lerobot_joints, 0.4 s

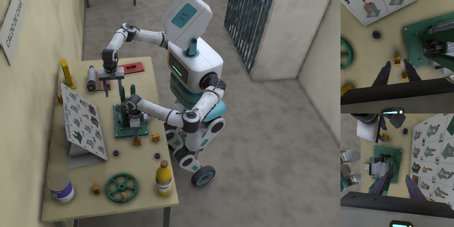R joints 115 8 -96 61 -67 100 -17, 524 -42 1047, 0 1 -100, 94 -35 0, 62. L joints 98 35 -96 93 -83 88 32, 487 155 887, 0 0 -100, -45 -89 0, 48. Torso joints 293. Base. Camera 908 1172 2251, -36 -58 -73, -87 49 4
{"right_j1.pos": 115.1, "right_j2.pos": 8.5, "right_j3.pos": -96.1, "right_j4.pos": 60.7, "right_j5.pos": -67.0, "right_j6.pos": 99.7, "right_j7.pos": -16.7, "right_grip.pos": 48, "left_j1.pos": 97.9, "left_j2.pos": 34.5, "left_j3.pos": -95.7, "left_j4.pos": 93.5, "left_j5.pos": -83.5, "left_j6.pos": 88.5, "left_j7.pos": 31.5, "left_grip.pos": 37, "t1.pos": 292.5, "forward.pos": 0.0, "left.pos": 0.0, "turn_left.pos": 0.0}

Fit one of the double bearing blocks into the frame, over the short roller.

{"right_j1.pos": 115.0, "right_j2.pos": 8.4, "right_j3.pos": -96.1, "right_j4.pos": 60.7, "right_j5.pos": -67.0, "right_j6.pos": 99.7, "right_j7.pos": -16.7, "right_grip.pos": 48, "left_j1.pos": 94.6, "left_j2.pos": 34.6, "left_j3.pos": -97.1, "left_j4.pos": 93.8, "left_j5.pos": -86.4, "left_j6.pos": 85.3, "left_j7.pos": 31.8, "left_grip.pos": 37, "t1.pos": 292.5, "forward.pos": -0.1, "left.pos": 0.0, "turn_left.pos": 0.0}
